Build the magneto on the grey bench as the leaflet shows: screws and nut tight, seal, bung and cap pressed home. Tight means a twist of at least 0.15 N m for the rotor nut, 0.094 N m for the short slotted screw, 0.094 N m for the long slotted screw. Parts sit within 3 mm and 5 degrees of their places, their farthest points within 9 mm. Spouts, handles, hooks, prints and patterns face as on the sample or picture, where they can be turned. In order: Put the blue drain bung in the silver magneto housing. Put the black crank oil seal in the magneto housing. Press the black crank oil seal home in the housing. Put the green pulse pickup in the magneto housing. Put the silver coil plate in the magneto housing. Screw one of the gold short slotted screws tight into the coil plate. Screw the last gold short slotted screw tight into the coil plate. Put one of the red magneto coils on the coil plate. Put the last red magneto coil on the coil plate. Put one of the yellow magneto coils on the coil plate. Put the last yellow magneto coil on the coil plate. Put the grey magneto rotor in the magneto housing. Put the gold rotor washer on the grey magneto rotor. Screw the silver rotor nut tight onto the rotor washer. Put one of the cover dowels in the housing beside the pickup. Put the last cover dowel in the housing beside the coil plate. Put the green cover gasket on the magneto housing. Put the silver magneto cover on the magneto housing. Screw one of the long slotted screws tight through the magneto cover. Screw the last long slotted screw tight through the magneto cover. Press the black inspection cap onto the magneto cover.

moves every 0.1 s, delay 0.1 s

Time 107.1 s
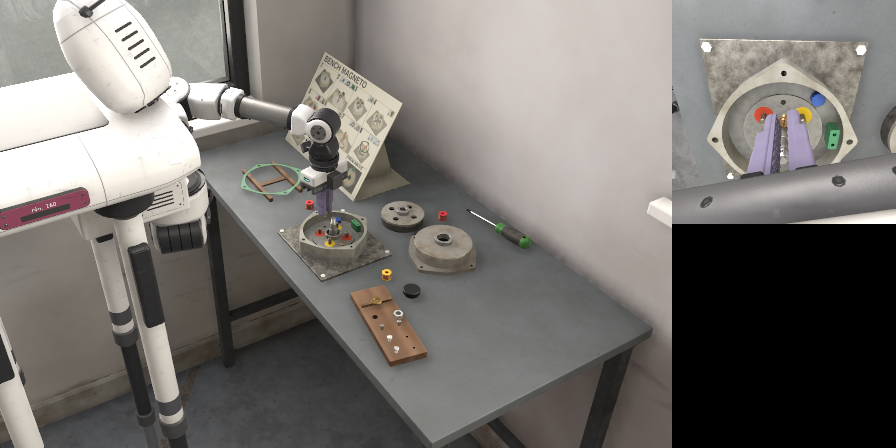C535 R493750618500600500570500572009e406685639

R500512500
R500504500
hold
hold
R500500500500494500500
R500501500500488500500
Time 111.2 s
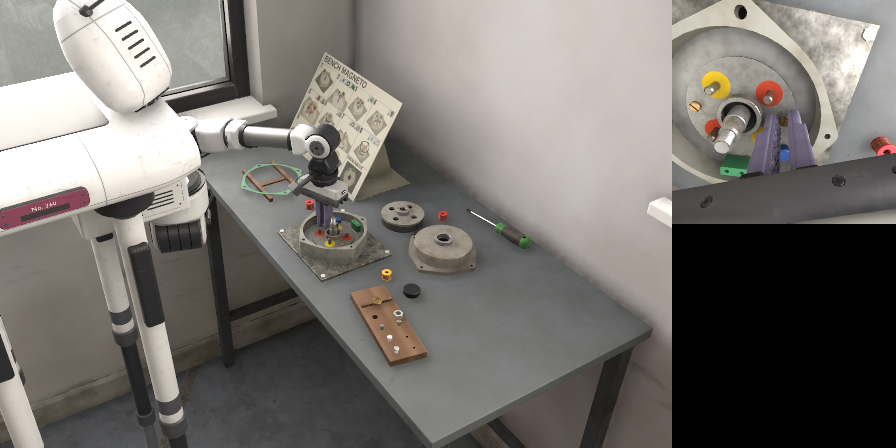C535 R493758618500600501425500567009e408713644

R500500500500559500500
R500500500500556500500
R500500500500538500500
R500500499500517500510
R500500499500505500504
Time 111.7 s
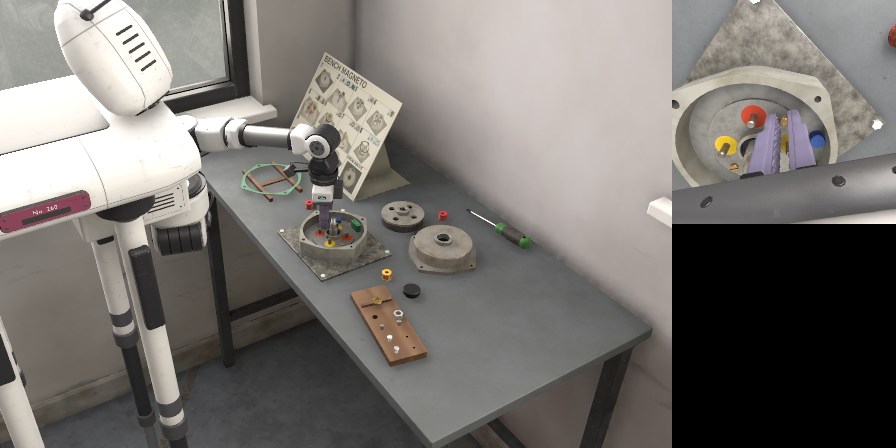C535 R493758618500600501509499600009e408712644

R500500499500501500500
hold
hold
hold
hold
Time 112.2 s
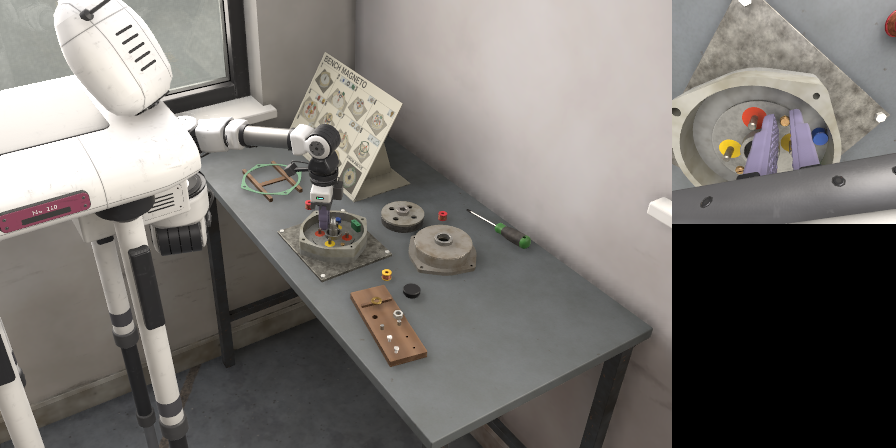C535 R493758618500600501513499599013e408712644

hold
R500500501500477500500
R500500501500454500500
R500500501500442500500
R500500500500441500500
R500500500500441500500
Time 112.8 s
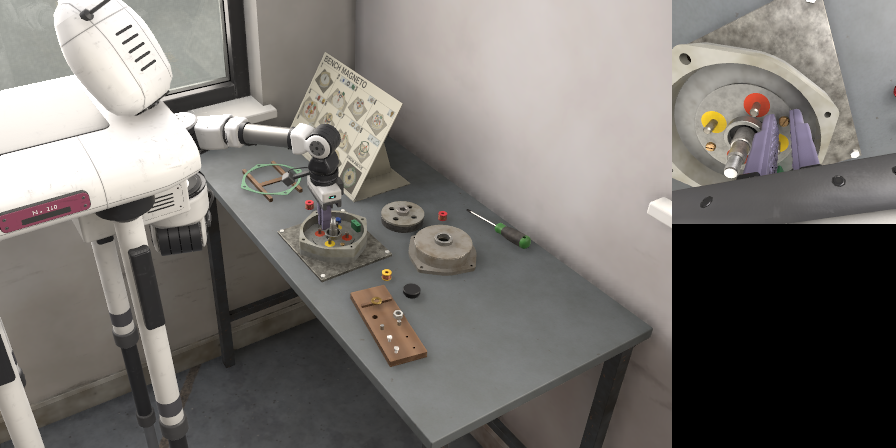C535 R493758618500600501453499588013e408710644

R500500500500441500500
R500500500500442499500
R500500500500442499500
R500500500500441500500
R500500500499441500500e499493499
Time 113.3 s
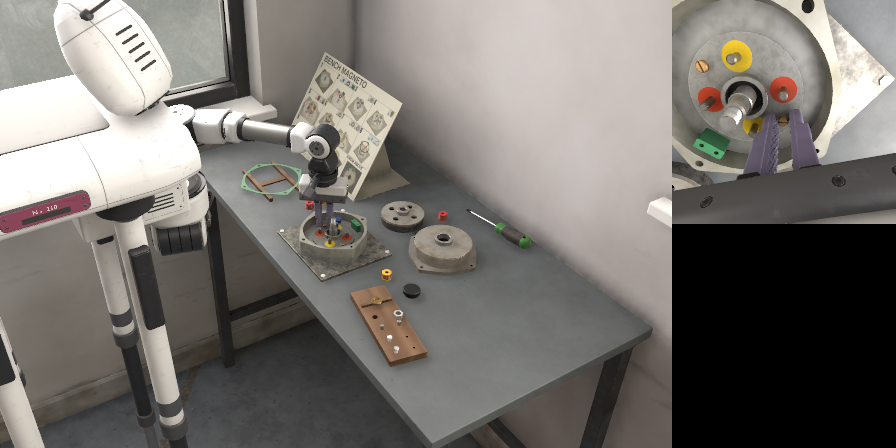C535 R493758618500600501400500505013e407705643

R500500500500442500500
R500500500500442500500
R500500500500441500500
R500500500500441499500
R500500500500441499500
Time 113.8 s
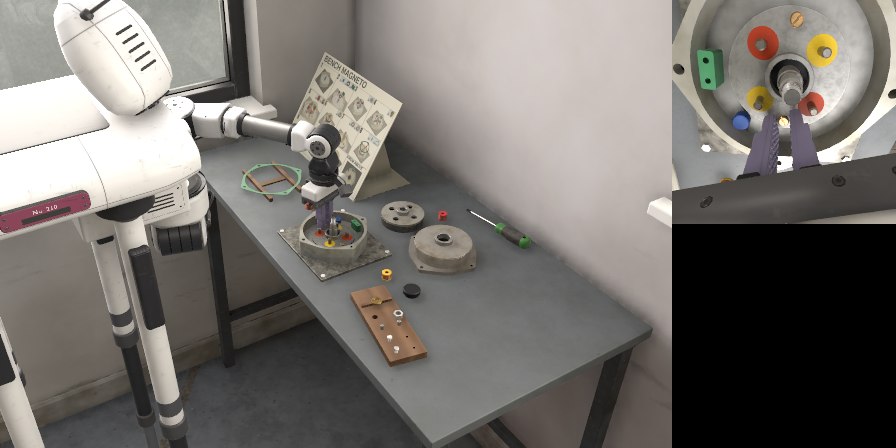C535 R493758618500600501445500416013e407699643

R500500500500442500500
R500500501500442500500
R500500501500441500500
R500500501500441500500e500488497
R500500500500441500500
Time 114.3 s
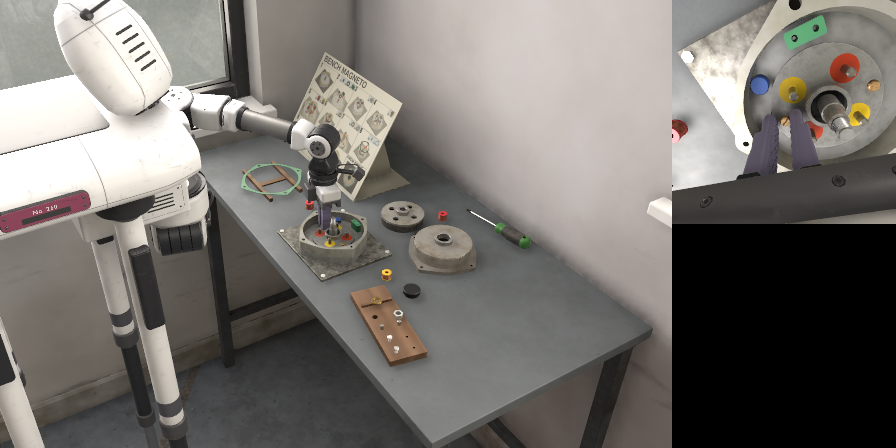C535 R493758618500600501544501410013e406692641

R500500500500442500500
R500500500500442500500e501488496
R500500500500441500500e500501500
R500500500500441499500
R500500500500442499500e499498499
